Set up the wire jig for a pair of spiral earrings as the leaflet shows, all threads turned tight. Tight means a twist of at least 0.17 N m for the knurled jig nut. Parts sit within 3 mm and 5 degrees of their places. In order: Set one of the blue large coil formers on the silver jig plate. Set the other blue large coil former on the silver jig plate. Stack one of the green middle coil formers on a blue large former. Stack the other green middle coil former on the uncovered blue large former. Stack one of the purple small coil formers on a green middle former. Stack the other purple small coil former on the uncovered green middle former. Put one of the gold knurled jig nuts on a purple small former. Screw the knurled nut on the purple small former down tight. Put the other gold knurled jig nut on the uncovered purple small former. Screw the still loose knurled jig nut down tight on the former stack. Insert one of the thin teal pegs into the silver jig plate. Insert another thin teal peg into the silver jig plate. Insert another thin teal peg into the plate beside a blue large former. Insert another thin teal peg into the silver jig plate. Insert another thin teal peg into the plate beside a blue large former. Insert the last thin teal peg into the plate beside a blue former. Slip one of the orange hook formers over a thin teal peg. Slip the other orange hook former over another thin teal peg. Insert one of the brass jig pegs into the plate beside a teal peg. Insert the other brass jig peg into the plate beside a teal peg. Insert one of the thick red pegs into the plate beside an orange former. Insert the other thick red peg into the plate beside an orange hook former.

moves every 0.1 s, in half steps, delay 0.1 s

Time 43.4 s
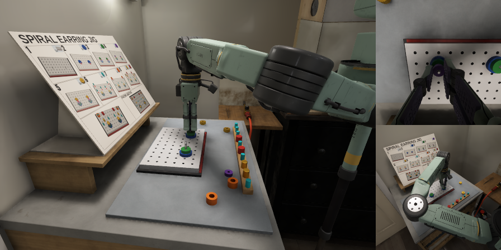C523 R503570414500600500486500401019e542519333

R500510500
R500504500500500500512
R500502500
hold
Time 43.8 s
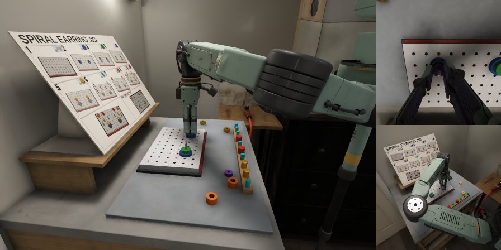C523 R503572414500600500486500401023e542519333

hold
R500496500
R500476500
R502454496
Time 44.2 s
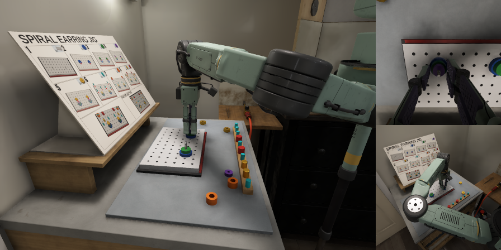C523 R503571414500600500486500401031e542519333

R513444476
R526446450e540470461
R538462427502500499497
R544484413
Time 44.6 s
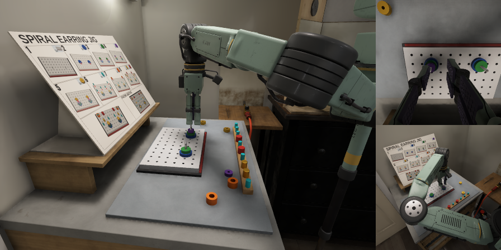C523 R506560407499600500486500401031e547514329

R546502409
R546512406
R546520409
R546528409
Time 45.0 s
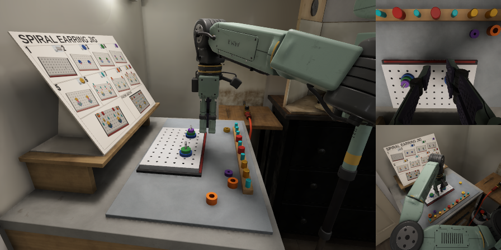C523 R518561385500600501486501401028e565518309

R543536414e587512445
R539542422e590496455
R532546439e571508466
R522546458e546522477
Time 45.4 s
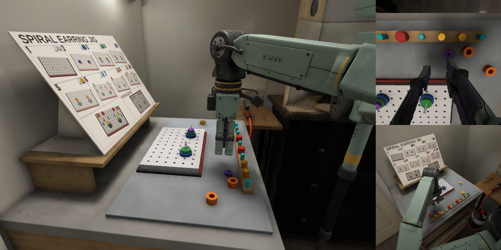C523 R525568369500600501486500401028e580520301

R512540474
R505528488
R503516497
R500504500
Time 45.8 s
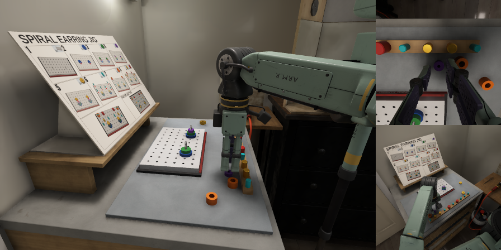C523 R528576365500600501486501401028e587524297

hold
hold
R498516501
R498530501
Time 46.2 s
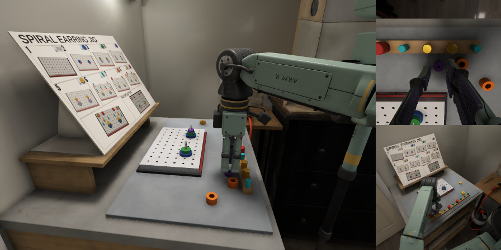C523 R528576365500600500486500401028e587524297

R500528500
R500516500
R500508500
hold
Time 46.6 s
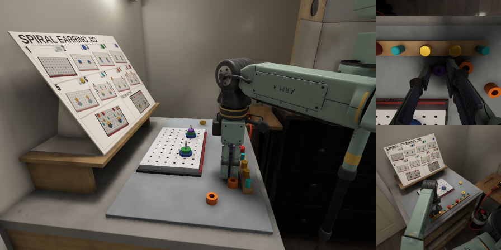C523 R527582365500600500486500401028e586527297

hold
R500500500500500500472
hold
hold
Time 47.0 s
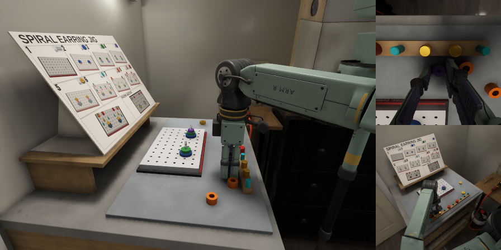C523 R527582365500600500486500401024e586527297

hold
hold
hold
hold
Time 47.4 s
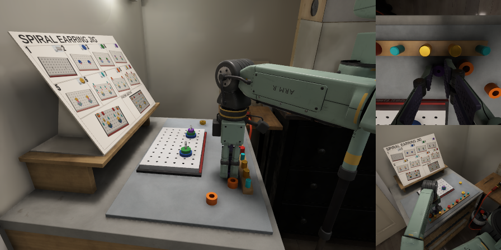C523 R527582365500600500486500401019e586527297

hold
hold
hold
R500490500
R498476501
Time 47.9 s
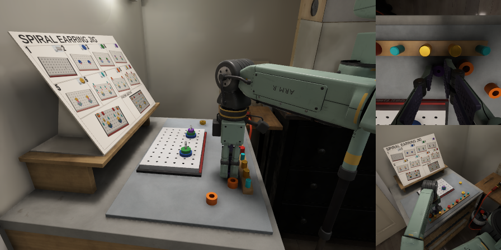C523 R527582365500600500486500401019e586527297

R491456505
R481440511
R457432526
R435436541
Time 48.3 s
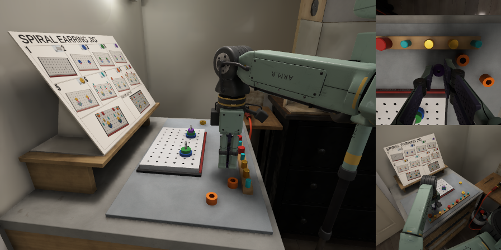C523 R525573366500600500486500401019e584523298

R418452551
R414472554
R423488549
R437500540
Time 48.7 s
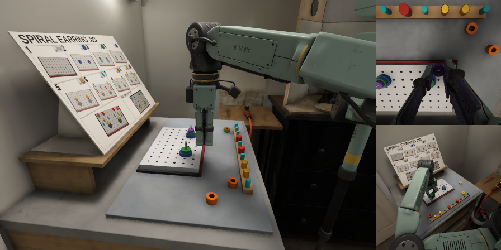C523 R507562378501600500486500401019e564516312

R455510527500500503500
R472516516
R487510506
hold
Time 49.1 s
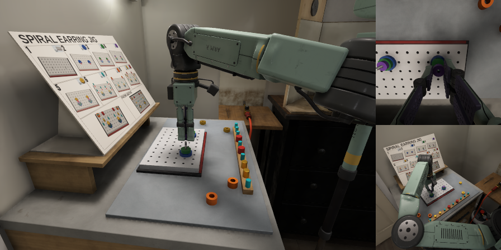C523 R499564383501600500486500401019e558516316

hold
hold
R500504500
R500508500
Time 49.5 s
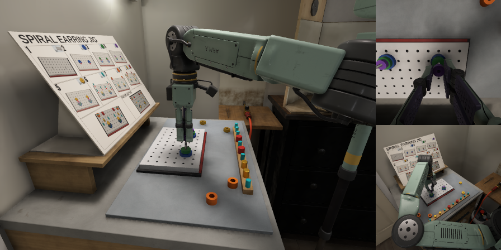C523 R499564383500600500486500401019e558516316

R500508500
R500508500
R500508500
R500508500
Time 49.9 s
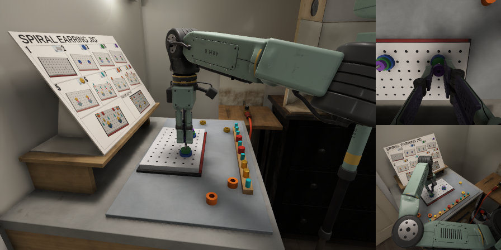C523 R499566383500600500486500401019e558517316

hold
hold
hold
R500512500
R500524500
